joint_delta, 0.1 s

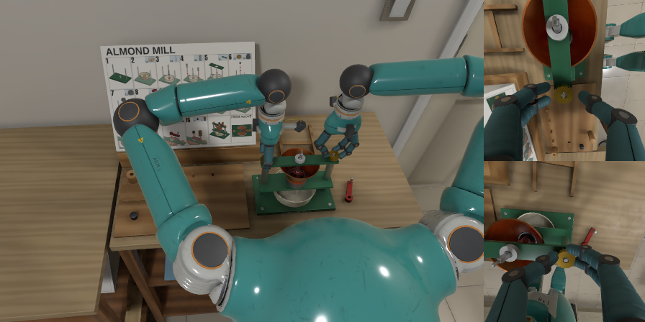R joints 153 66 -103 119 121 -77 159, 409 -109 176, 1 0 -100, 12 -99 0, 15, tips 0 -17 144, 12 11 146, -12 20 146. L joints 124 57 -64 117 -71 98 -98, 404 69 177, 1 -1 -100, -99 14 -1, 42, tips 0 30 145, 12 -29 147, -12 -29 146. Torso joints 370. Base. Camera -191 207 890, 63 -8 -77, -9 -100 2

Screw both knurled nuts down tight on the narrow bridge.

R501504501507503497498485t500527486i500492497m500471486 L501499500501501500502492t500497500i500504500m500504500 B500500500
